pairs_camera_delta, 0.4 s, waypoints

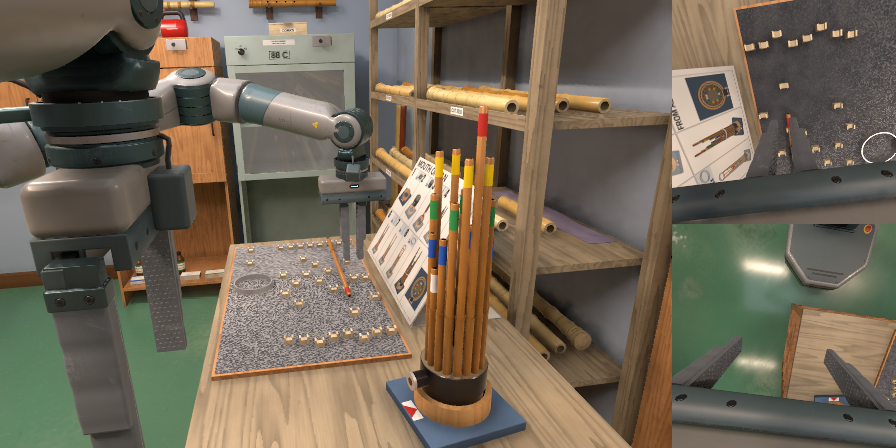R -133 118 331, 3 95 31, -14 -31 94, 128. L 36 60 963, 3 93 36, -99 8 -13, 17. Base. Camera 489, -3 -95 -31

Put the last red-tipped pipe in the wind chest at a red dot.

R: position x=+0 y=+0 z=+0 | L: position x=-10 y=+55 z=+50 rotation rx=+7.4 ry=-0.3 rz=+1.2 | base forward=+0 left=+0 turn_left=+0.0
